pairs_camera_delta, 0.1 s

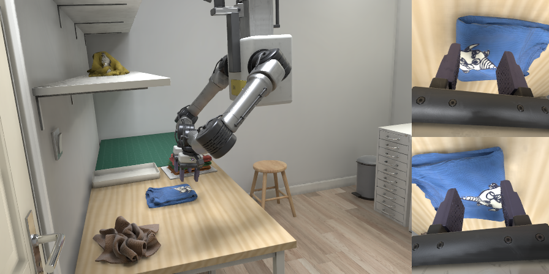R -105 146 1548, -9 98 18, 96 4 27, 51. L -71 172 1424, -8 98 18, -97 -4 -25, 50. Base. Camera 576, -6 -97 -22

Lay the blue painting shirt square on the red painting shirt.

R: position x=+14 y=+18 z=+7 rotation rx=+0.0 ry=+0.0 rz=-0.1 | L: position x=+14 y=+17 z=+8 rotation rx=-0.5 ry=+0.0 rz=+0.5 | base forward=+0 left=+0 turn_left=+0.0
